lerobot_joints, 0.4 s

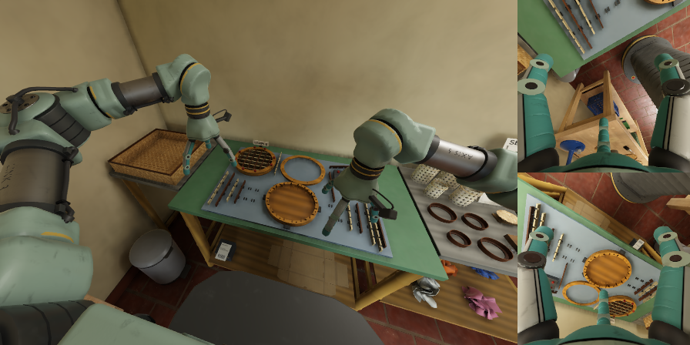R joints 91 34 -80 115 -128 123 129, 434 -128 260, 0 0 -100, 0 100 0, 142, tips 0 -82 147, 71 41 147, -71 41 147. L joints 106 50 -93 98 -120 121 -82, 496 288 315, 0 0 -100, 0 -100 0, 142, tips 0 82 147, 71 -41 147, -71 -41 147. Torso joints 418. Base. Head 15 42. Camera 107 20 660, 71 19 -67, 25 -97 0
{"right_j1.pos": 90.7, "right_j2.pos": 33.7, "right_j3.pos": -80.2, "right_j4.pos": 114.9, "right_j5.pos": -127.7, "right_j6.pos": 122.8, "right_j7.pos": 129.2, "right_grip.pos": 100, "right_thumb_x.pos": 0.0, "right_thumb_y.pos": -81.8, "right_thumb_z.pos": 146.7, "right_index_x.pos": 70.7, "right_index_y.pos": 40.8, "right_index_z.pos": 146.7, "right_middle_x.pos": -70.7, "right_middle_y.pos": 40.8, "right_middle_z.pos": 146.7, "left_j1.pos": 105.6, "left_j2.pos": 49.9, "left_j3.pos": -92.7, "left_j4.pos": 98.5, "left_j5.pos": -119.9, "left_j6.pos": 120.5, "left_j7.pos": -82.1, "left_grip.pos": 100, "left_thumb_x.pos": 0.0, "left_thumb_y.pos": 82.0, "left_thumb_z.pos": 146.6, "left_index_x.pos": 71.1, "left_index_y.pos": -41.1, "left_index_z.pos": 146.5, "left_middle_x.pos": -71.1, "left_middle_y.pos": -41.1, "left_middle_z.pos": 146.5, "t1.pos": 418.4, "forward.pos": 0.0, "left.pos": 0.0, "turn_left.pos": 0.0, "pan.pos": 14.7, "tilt.pos": 42.1}

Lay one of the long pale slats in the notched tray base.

{"right_j1.pos": 90.7, "right_j2.pos": 33.6, "right_j3.pos": -80.1, "right_j4.pos": 115.1, "right_j5.pos": -127.7, "right_j6.pos": 122.9, "right_j7.pos": 129.5, "right_grip.pos": 100, "right_thumb_x.pos": 0.0, "right_thumb_y.pos": -81.8, "right_thumb_z.pos": 146.7, "right_index_x.pos": 70.7, "right_index_y.pos": 40.8, "right_index_z.pos": 146.8, "right_middle_x.pos": -70.7, "right_middle_y.pos": 40.8, "right_middle_z.pos": 146.8, "left_j1.pos": 105.7, "left_j2.pos": 50.2, "left_j3.pos": -92.7, "left_j4.pos": 98.8, "left_j5.pos": -119.9, "left_j6.pos": 120.6, "left_j7.pos": -82.1, "left_grip.pos": 100, "left_thumb_x.pos": 0.0, "left_thumb_y.pos": 82.0, "left_thumb_z.pos": 146.6, "left_index_x.pos": 71.1, "left_index_y.pos": -41.1, "left_index_z.pos": 146.5, "left_middle_x.pos": -71.1, "left_middle_y.pos": -41.1, "left_middle_z.pos": 146.5, "t1.pos": 418.4, "forward.pos": 72.0, "left.pos": -19.2, "turn_left.pos": 13.7, "pan.pos": 14.7, "tilt.pos": 42.1}
